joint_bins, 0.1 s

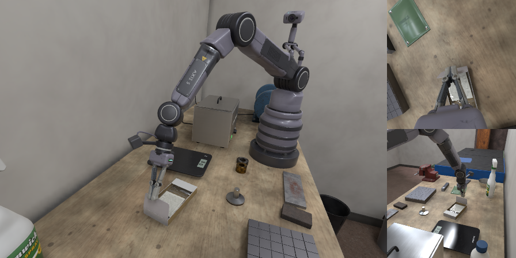R joints -54 64 81 -132 -20 -66, 314 508 84, 1 44 -90, 98 -21 -8, 0. Camera 118 865 422, 26 -89 -37, -95 -31 7

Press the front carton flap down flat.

129 129 131 138 130 117 1
